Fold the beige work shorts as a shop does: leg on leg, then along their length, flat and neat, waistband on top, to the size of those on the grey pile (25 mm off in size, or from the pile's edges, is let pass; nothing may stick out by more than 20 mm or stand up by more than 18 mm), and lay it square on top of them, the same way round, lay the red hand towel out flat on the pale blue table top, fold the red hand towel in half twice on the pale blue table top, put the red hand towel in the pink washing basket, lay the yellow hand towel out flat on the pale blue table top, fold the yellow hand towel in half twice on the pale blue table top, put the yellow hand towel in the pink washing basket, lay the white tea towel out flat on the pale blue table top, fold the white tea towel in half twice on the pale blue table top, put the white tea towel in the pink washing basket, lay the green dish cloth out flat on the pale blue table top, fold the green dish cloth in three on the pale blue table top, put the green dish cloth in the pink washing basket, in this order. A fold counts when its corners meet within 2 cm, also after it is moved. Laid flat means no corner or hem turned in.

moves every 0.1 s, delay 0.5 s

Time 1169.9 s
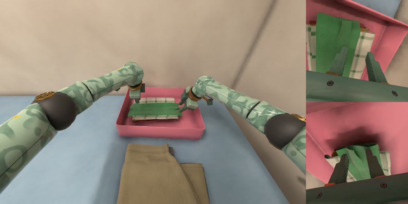C540 R536620381467588534489532406035e583566297 L479611387499591541499459591038e440554303 E500540

R500500499 L494500494499500498500
R501500499 L490502491499500496500
R501500500499499500500 L488504489498500495500
R501501501 L488505489497500494500
R501501501 L488506491498500494500
R502501500499500499500 L488507493498500494500
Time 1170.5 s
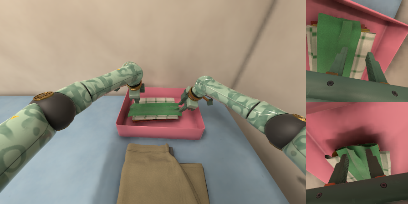C540 R536620382467588534489532406035e583566297 L478611385501592540498460592038e437554303 E500540

R502501500 L489508495497500494500
R501502501499499500500 L490510496497501493500
R502503502 L491513496497501493500
R502502502 L493511497497500494500
R501501501 L495508499498500496500
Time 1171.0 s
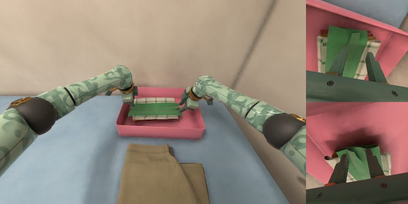C540 R537621382467589532490531405035e582566297 L472614381510593537494464593038e424558302 E500540

R501500500 L498504499
hold
hold
hold
hold
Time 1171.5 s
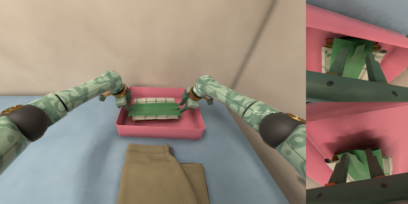C540 R537623383467589531491530405035e580566298 L468620379520593531491470595038e420562300 E500540

R500499500499500500500 L500501500500500500497
L500502500
R500500500 L500504501
R500500500500500500497 L501505501
L501504502
L501503502500500500497
R500500501 L500502503
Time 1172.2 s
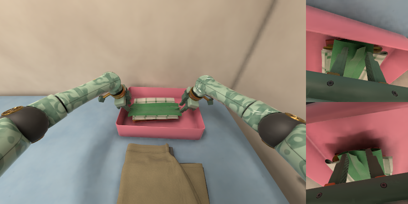C540 R538623383467589530491529405035e579566298 L467621379521593531491470595035e420562300 E500540

R500500502 L500502503
R499500503 L500501504
R500500503500500500497 L500500504
R500499504 L500499505
R500499504 L500499505500501500497
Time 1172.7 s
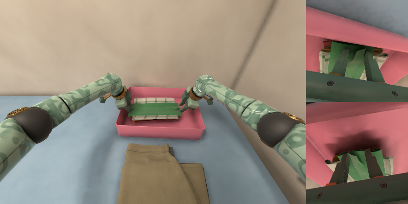C540 R538623383467589530491529405032e579566298 L468623381521593531491470595032e422563300 E500540

R499498504500500499500 L501498504
R499498503 L501497503499500500500
R499497503500500498500 L501497504
R500498504500500498496 L501497504499500500497
R498498505 L501497504
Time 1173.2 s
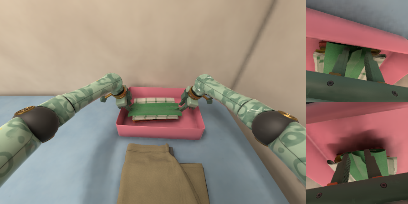C540 R538623386467589530491529405029e574565300 L468623384521593531492470595029e427563301 E500540

R498498504500500499500 L501498504499500499500
R499499503 L502499503
R500500502 L502499502499500500500
R499499501
hold
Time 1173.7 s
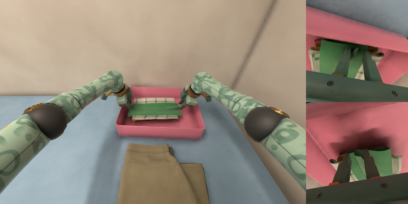C540 R537622388469590530492529405025e568563301 L468622386521593529492472596026e432561302 E500540

hold
hold
hold
R500499500
R500498500 L500498500
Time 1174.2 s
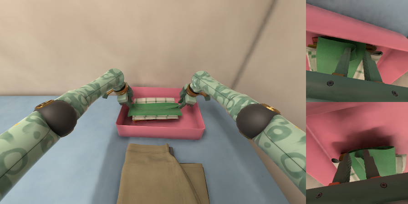C540 R537622389470591530492528404025e564562302 L469622387521594528492473596026e438559302 E500540

R500497500501500499500 L499497500
R500496500 L500496500500501500500
R500496500 L500496500
R500496501 L500496500
R500497501 L500497500
R500497500 L500497501
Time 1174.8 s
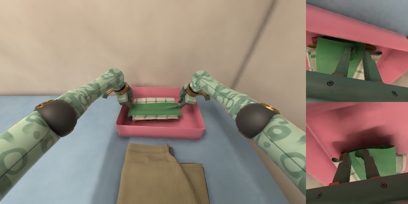C540 R537622389470591530492529405025e565561302 L469621387521594528492473596026e438559303 E500540

R500497500 L500497500
R500497500
L500499499
L500499500
hold
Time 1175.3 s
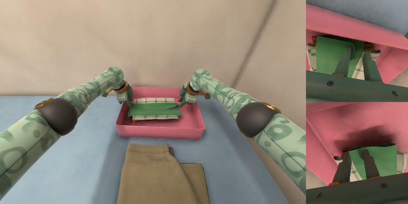C540 R537620390471591530492529405025e565561302 L468620388521594528493473596026e440558303 E500540

hold
hold
R500500499 L500500499
R499501498501500500497 L501501499500500500497
R498502498501500500497 L502502498
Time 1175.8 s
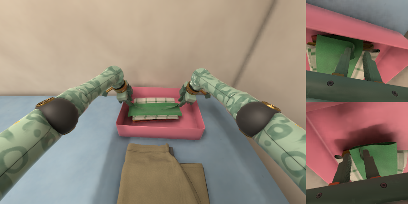C540 R537620390471591530492529405025e564560302 L468619388521594528493473596026e440558303 E500540

R498502498500500500496 L503502498
R498502498 L502502498
R498502498 L503502498
R499502499
R499501499500501501500 L502500499500500500497
L501500499
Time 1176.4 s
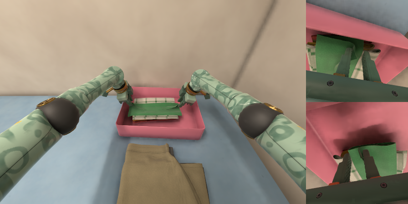C540 R536621390471590531492530405025e565561302 L469620388521594528493473596023e440558303 E500540

R500499499500500500500
hold
hold
hold
hold
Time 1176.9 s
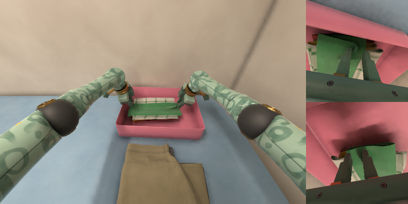C540 R535622389470590531491530405021e566562302 L470621387521594528493473596020e440559303 E500540

L500499499501502501500
L500499499502505502500
R500499500 L500499499502509503500
R500499501501500500500 L500498499503511503500
L501498499503512503500
R500500500501500500497 L500499499503512504503
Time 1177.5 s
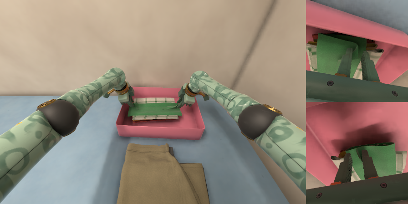C540 R535622389470590531492530405021e566562302 L470621387521594528494473596020e439559303 E500540

R500499500 L501498500503512504503
R501499501 L501498500503512504500
L501498499503512504500
R499499501 L500498499503512503500
L500499499502510503500
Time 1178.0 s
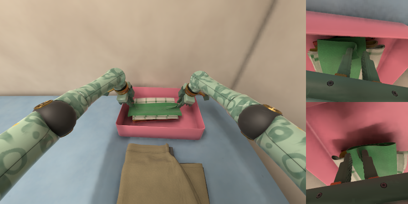C540 R535622390470590532492531405018e566562302 L471621387521594528514468594023e438559302 E500540

L501499499501507502500
L501499499501504501500
hold
hold
hold
